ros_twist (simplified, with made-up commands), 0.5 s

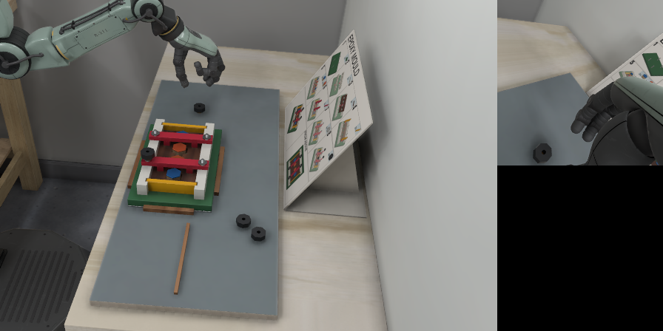R 592 115 133, 0 -1 -100, 93 38 0, 43, tips 19 25 149, 31 87 150, 8 87 150, -13 48 80. Base. Camera 681 -1146 892, 4 77 -64, 100 0 7

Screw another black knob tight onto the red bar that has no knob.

twist: {linear: {x: 0.013, y: 0.039, z: -0.106}, angular: {x: 0.01, y: -0.01, z: 0.27}}
gripper: {position: 0.043}
thumb: {thumb_x: 0.000, thumb_y: 0.000, thumb_z: 0.000}
index: {index_x: 0.000, index_y: 0.000, index_z: 0.000}
middle: {middle_x: 0.000, middle_y: 0.000, middle_z: 0.000}
ring: {ring_x: 0.000, ring_y: 0.000, ring_z: 0.000}
cmd_vel: {linear: {x: 0.000, y: 0.000}, angular: {z: 0.000}}
